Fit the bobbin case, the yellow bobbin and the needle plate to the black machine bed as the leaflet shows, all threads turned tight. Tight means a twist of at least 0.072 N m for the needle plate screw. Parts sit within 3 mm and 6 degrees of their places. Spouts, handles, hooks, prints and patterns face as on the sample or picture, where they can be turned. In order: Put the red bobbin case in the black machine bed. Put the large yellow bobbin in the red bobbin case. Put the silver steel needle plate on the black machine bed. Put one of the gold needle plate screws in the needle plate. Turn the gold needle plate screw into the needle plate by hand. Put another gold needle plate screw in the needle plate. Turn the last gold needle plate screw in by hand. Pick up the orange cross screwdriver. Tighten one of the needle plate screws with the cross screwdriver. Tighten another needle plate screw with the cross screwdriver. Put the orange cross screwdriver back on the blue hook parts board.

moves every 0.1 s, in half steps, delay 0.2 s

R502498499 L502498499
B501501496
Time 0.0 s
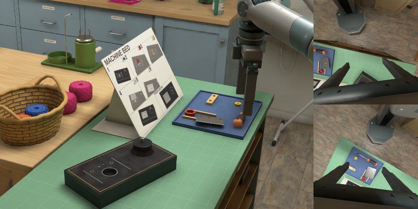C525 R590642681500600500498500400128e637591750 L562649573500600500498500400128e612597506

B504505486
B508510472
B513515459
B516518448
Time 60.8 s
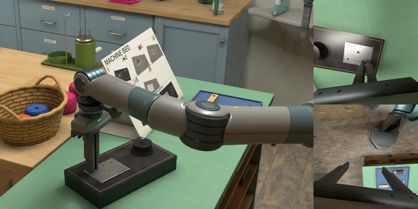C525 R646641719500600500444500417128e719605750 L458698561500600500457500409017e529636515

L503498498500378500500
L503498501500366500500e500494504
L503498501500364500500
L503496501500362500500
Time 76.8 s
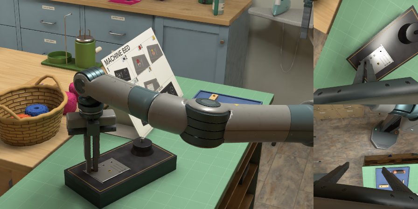C525 R646641719500600500444500417128e719605750 L458699561499600500600501505008e530634514

L504498500499638498500e499504505
L503498501499638498500
L503498501500640500500
L503498501500640500500
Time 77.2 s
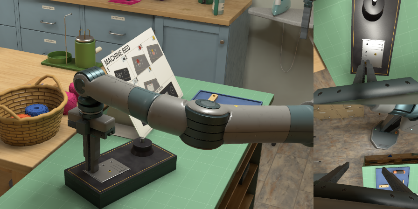C525 R646641719500600500444500417128e719605750 L458699561500600500571500430008e529635514

L503498501500640500500e499502503
L503498501500640500500
L503498501500632500500
L502498499500594500500
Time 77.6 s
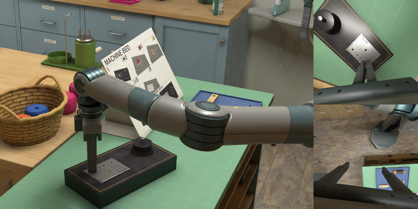C525 R646641719500600500444500417128e719605750 L458699561500600500496500400008e529636514

hold
hold
L503498501500504500500
hold
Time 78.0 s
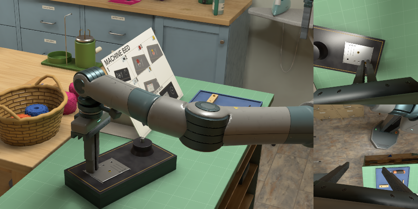C525 R646641719500600500444500417128e719605750 L458699561500600500457500410008e529637514

hold
L503498501500500500511
hold
hold
hold
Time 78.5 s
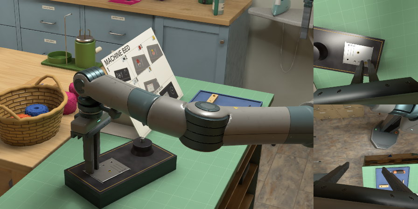C525 R646641719500600500444500417128e719605750 L458699561500600500456500410019e529637514

L502490499
L503476501
L510460513500496500500
L523450531500488500500
L540446556500476500500
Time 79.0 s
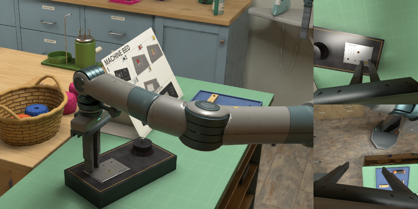C525 R646641719500600500444500417128e719605750 L458696562500600500457500410019e529635515

L554450577500464500500e498468520
L564454593500456500500
L569458598500452500500
L571460602500452500500
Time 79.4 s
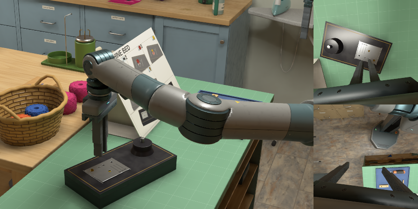C525 R646641719500600500444500417128e719605750 L466687574500600500474500403019e529631517

L572464604502450499500
L572472604502450499500e490470550
L572478604502450499500e490470554
L573484605502452499500e490468562
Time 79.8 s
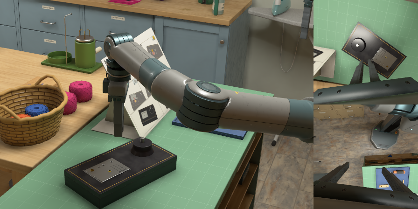C525 R646641719500600500444500417128e719605750 L478681592499600500503500400019e528626523

L574488607502452499500
L574494607502450499500
L573496605502450499500
L572498606502450499500
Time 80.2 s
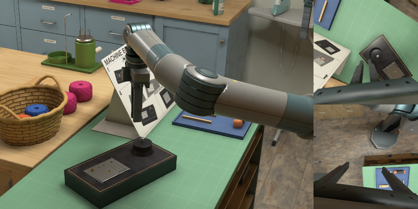C525 R646641719500600500444500417128e719605750 L490679610499600500532500405019e527621533

L572498606500450500500e496474584
L573498605500450500500e499472589
L573498605502450499500e503470591
L573498605502452499500
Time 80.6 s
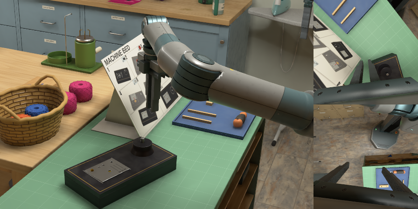C525 R646641719500600500444500417128e719605750 L502679629499600499559500419019e526616547

L573498605502452499500
L573498605502452499500
L572500606502450499500
L571500605500450500500e522478605
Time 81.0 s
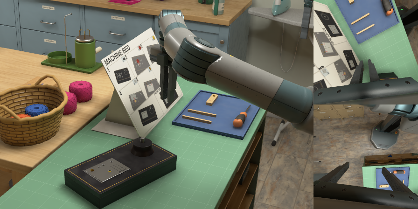C525 R646641719500600500444500417128e719605750 L515679648500600499579500439019e527612563

L572498604500450500500e528478607
L573498605501450502500e534478605
L572500604503450501500e537484606
L571506605503452501500
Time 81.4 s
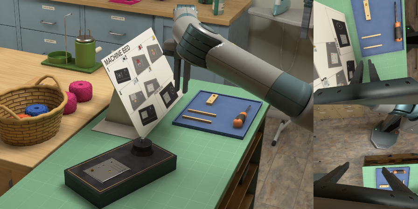C525 R646641719500600500444500417128e719605750 L527679666500600499594499466019e531608582

L570512603503452501500
L570520603502452499500
L569528601502450499500
L569536598500450500500
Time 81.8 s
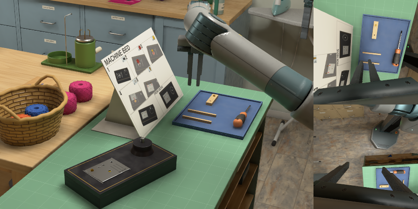C525 R646641719500600500444500417128e719605750 L539681685500600500600500494019e539606600

L568544597501452502500
L566546596501452502500
L565548594503452501500e563532600
L559550584503456501500
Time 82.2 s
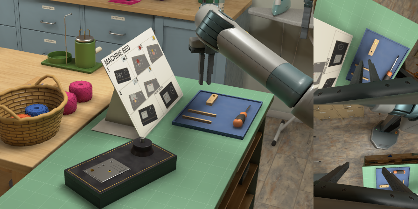C525 R646641719500600500444500417128e719605750 L551689702500600499597500524019e548610618

L548548569503464501500
L535546547503474501500
L520542526
L509532511
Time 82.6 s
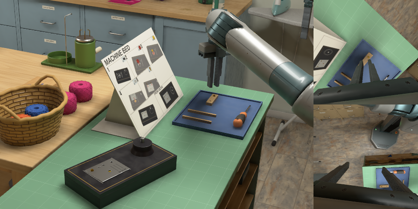C525 R646641719500600500444500417128e719605750 L560697716500600499589500546019e557616631

L503518501
L503506498500500500500
hold
L501498497
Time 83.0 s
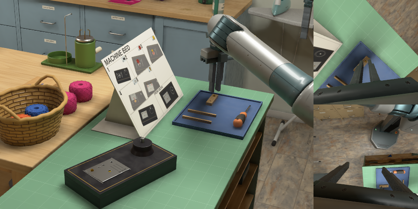C525 R646641719500600500444500417128e719605750 L561702717500600500588500548019e557618633

hold
L500500496
L500508496
L501516495
L501520495
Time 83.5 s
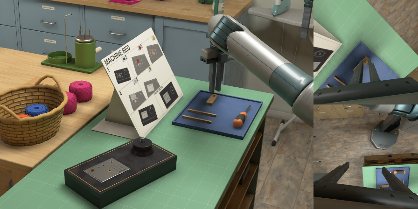C525 R646641719500600500444500417128e719605750 L561702717500600500588500548019e557619633

L500518496
L500514496
L501510497
L501506497
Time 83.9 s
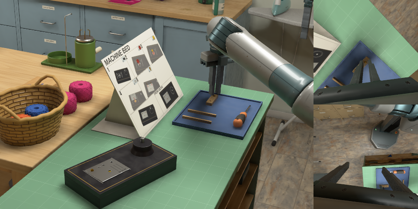C525 R646641719500600500444500417128e719605750 L561706717500600500588500548019e557620634

hold
hold
L501498497500500500481
hold
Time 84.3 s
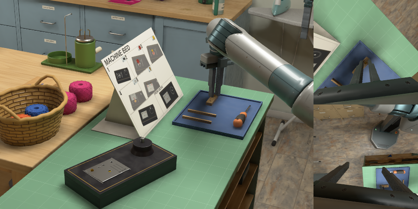C525 R646641719500600500444500417128e719605750 L561707717500600500588500548019e556621634

hold
hold
hold
L501494497
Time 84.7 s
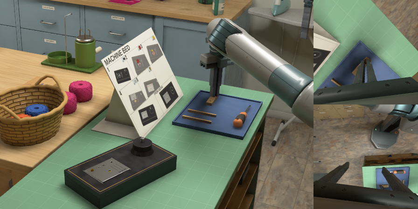C525 R646641719500600500444500417128e719605750 L561707717500600500588500548008e557621634

L501488497
L501476497
L500462496
L491442489500492500500
L478424478500482500500
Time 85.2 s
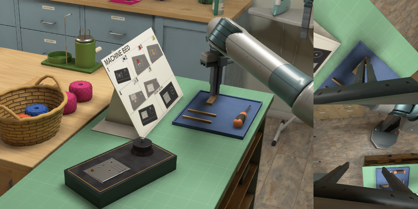C525 R646641719500600500444500417128e719605750 L561704717500600500588500548008e557619633

L454416462500470500500
L435418445500460500500
L420422435500454500500
L415426430500450500500e472454437
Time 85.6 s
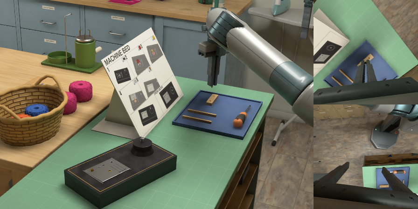C525 R646641719500600500444500417128e719605750 L554691712500600500580500560008e555612627

L413430423500450500500e471456436
L413436419500450500500e472460433
L415446411500452500500
L416458403500452500500
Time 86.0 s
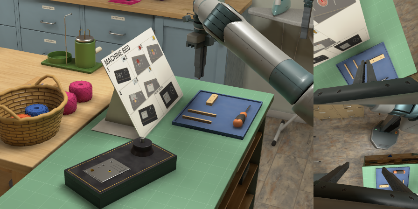C525 R646641719500600500444500417128e719605750 L539679700500600500558500581008e549603615

L419468397500452500500
L423478392498450501500
L426486390497450499500
L429492386497450499500
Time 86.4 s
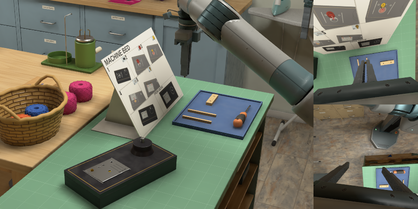C525 R646641719500600500444500417128e719605750 L525673683500600501532499595008e543598599

L429496386500452500500
L430498385500452500500e468504405
L430498385500452500500e470508406
L431500383500452500500e469520407
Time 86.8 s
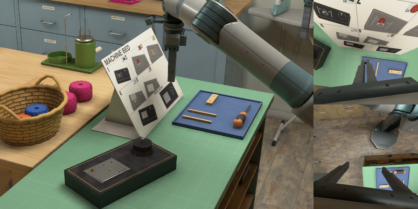C525 R646641719500600500444500417128e719605750 L512672664500600500503500600008e538596582

L429500384498452501500e470526409
L430498385498450501500
L430498385498450501500e479528417
L430500385500450500500e480532419
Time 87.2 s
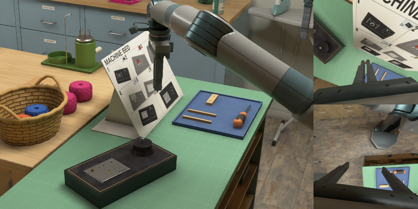C525 R646641719500600500444500417128e719605750 L500672644500600500474500597008e533599565

L432500384500452500500
L432502384500452500500
L437506384498452501500e490536427
L442514381498450501500
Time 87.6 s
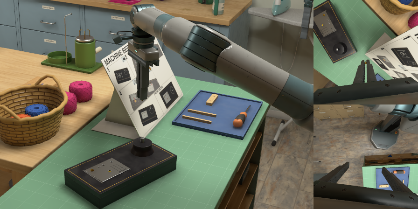C525 R646641719500600500444500417128e719605750 L488672625500600501447500585008e531604550

L448522380500450500500
L454532378500450500500e495542424
L461538379500452500500e497550420
L470546381498452501500
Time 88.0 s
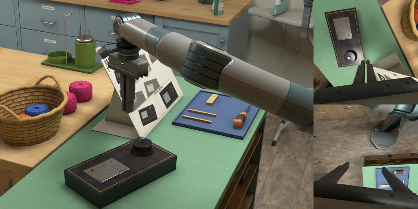C525 R646641719500600500444500417128e719605750 L478676604500600501424500565008e530610536

L474548385498452501500
L478548392498452501500e508546430
L482544411500452500500e504546444
L487540431500452500500e502540460
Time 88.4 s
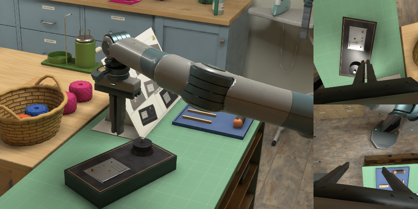C525 R646641719500600500444500417128e719605750 L473684584500600500409500541008e531618522

L493534456500458500500
L496530474500468500500
L502528487500482500500
L501526495
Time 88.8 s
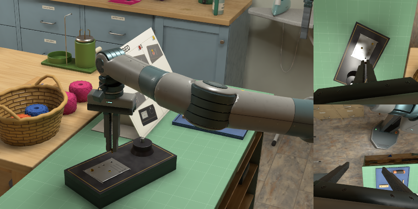C525 R646641719500600500444500417128e719605750 L471691575500600500401500516008e532624515

L503516498
L502506499
hold
hold
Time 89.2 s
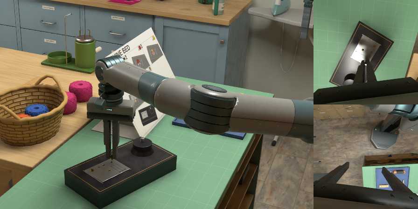C525 R646641719500600500444500417128e719605750 L471695574500600500401500513008e532626514

L503500501
L502502499
L502504499
L502506499
L502506499
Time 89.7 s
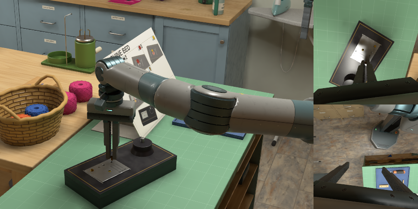C525 R646641719500600500444500417128e719605750 L471695574500600500401500513008e532626514

L502506499
L502506499
L503506501
L503508501
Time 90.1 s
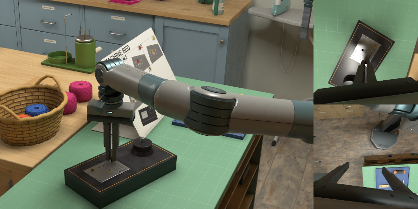C525 R646641719500600500444500417128e719605750 L471697574500600500401500513008e532627514

L502506499
L503504501500500500500
hold
hold
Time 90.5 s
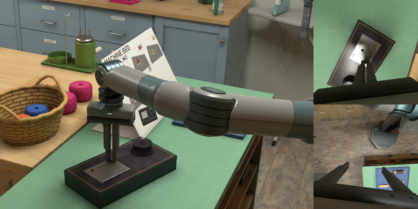C525 R646641719500600500444500417128e719605750 L471698574500600500401500513008e532627514

L502502499500544500500
L502502499500588500500
L502502499500622500500
L502502499500632500500e497508502
L503502501500636500500
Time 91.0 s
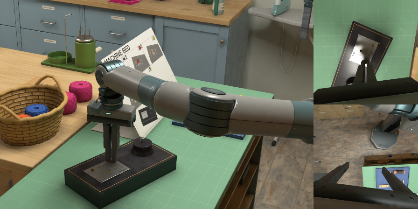C525 R646641719500600500444500417128e719605750 L471698574500600500409500542008e531628514

L503502501500636500500
L503502501500636500500
L503502501500636500500e498508501
L503502501500636500500
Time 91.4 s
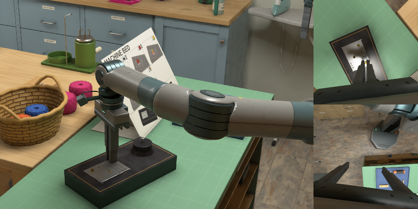C525 R646641719500600500444500417128e719605750 L471698574500600500466500594008e531630514

L503502501500636500500
L503502501502636499500
L503502501502636499500e498506501
L503502501500636500500
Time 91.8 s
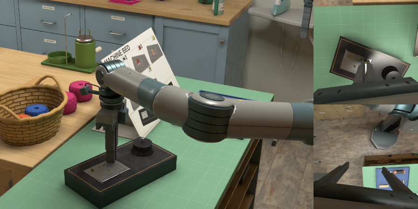C525 R646641719500600500444500417128e719605750 L471698574500600500544501590008e531631513

L504502500500636500500
L504502500500636500500
L504502500499636498500e498506504
L504502500499636498500
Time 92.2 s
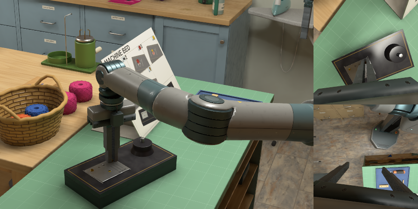C525 R646641719500600500444500417128e719605750 L471698574499600500595501530008e531632513

L504502500499636498500
L504502500500636500500
L504502500502638499500e498506501
L504502500499638498500
